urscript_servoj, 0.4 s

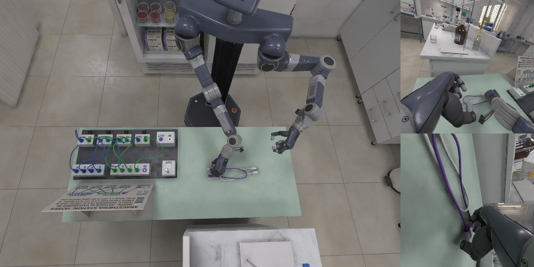R joints -48 56 21 26 -69 -61 25, 616 83 745, 20 -60 -78, 95 32 0, 2, tips 18 33 106, 19 58 107, 6 43 71, -10 40 64, -21 39 57. L joints 97 84 -87 103 117 -42 25, 474 325 999, 20 -74 -65, -97 -26 0, 17, tips 17 -25 106, 17 -69 108, 6 -44 74, -10 -41 66, -22 -40 59. Torso joints 510. Base. Camera 879 27 1963, -36 -5 -93, -25 97 4
servoj([-0.8435, 0.9753, 0.3668, 0.4569, -1.2002, -1.0627, 0.4425]) # right
rq_move(249) # right
set_thumb([0.018, 0.033, 0.106]) # right
set_index([0.019, 0.058, 0.107]) # right
set_middle([0.006, 0.043, 0.071]) # right
set_ring([-0.010, 0.040, 0.064]) # right
set_little([-0.021, 0.039, 0.057]) # right
servoj([1.6975, 1.4742, -1.5196, 1.8001, 2.0485, -0.7388, 0.4295]) # left
rq_move(211) # left
set_thumb([0.017, -0.025, 0.106]) # left
set_index([0.017, -0.069, 0.108]) # left
set_middle([0.006, -0.044, 0.074]) # left
set_ring([-0.010, -0.041, 0.066]) # left
set_little([-0.022, -0.040, 0.059]) # left
set_torso([0.510])
set_base([0.000, 0.000, 0.0000])

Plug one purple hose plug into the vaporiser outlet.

servoj([-0.8560, 0.9743, 0.3757, 0.5220, -1.1771, -1.0921, 0.3809]) # right
rq_move(255) # right
set_thumb([0.018, 0.040, 0.103]) # right
set_index([0.019, 0.051, 0.104]) # right
set_middle([0.006, 0.043, 0.066]) # right
set_ring([-0.010, 0.040, 0.059]) # right
set_little([-0.020, 0.039, 0.055]) # right
rq_move(210) # left
set_little([-0.021, -0.039, 0.058]) # left
set_base([0.000, 0.000, 0.0003])
